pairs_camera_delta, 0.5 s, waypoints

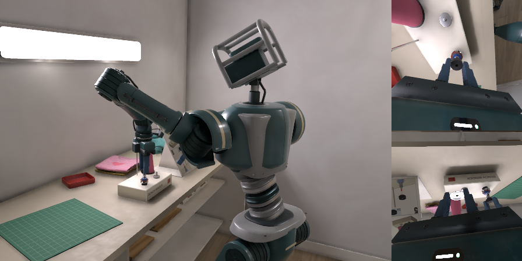R -62 129 1363, -54 80 27, -18 20 -96, 31. L -210 156 1284, -3 98 21, 55 19 -81, 27. Base. Camera 553, 3 -98 -21

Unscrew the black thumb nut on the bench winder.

R: position x=+0 y=+0 z=+0 rotation rx=+0.2 ry=+0.1 rz=-0.2 grip=-4 | L: position x=+1 y=-3 z=+0 rotation rx=+0.7 ry=-26.2 rz=-5.8 grip=-6 | base forward=+0 left=+0 turn_left=+0.0
